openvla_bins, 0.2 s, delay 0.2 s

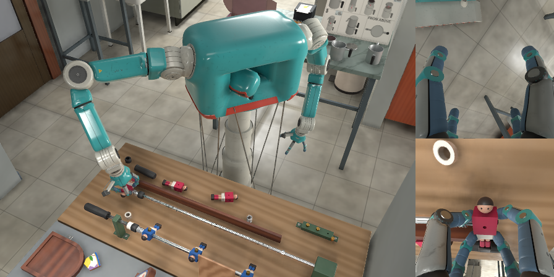R -310 189 1464, 16 58 80, -34 -73 60, 37, tips 0 -26 121, 29 0 122, 0 25 122, -23 0 121. L 457 24 2022, -11 45 89, -83 -53 17, 126, tips 0 73 123, 73 0 123, 0 -73 123, -73 0 123. Base. Camera 2032, -1 -71 -70

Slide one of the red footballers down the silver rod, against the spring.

155 137 118 128 128 128 45 128 128 128 128 129 128 128 128 128 128 128 128 128 128 128 128 128 128 255 128 128 128 128 128 128 128 128 128 128 128 128 128 128 128
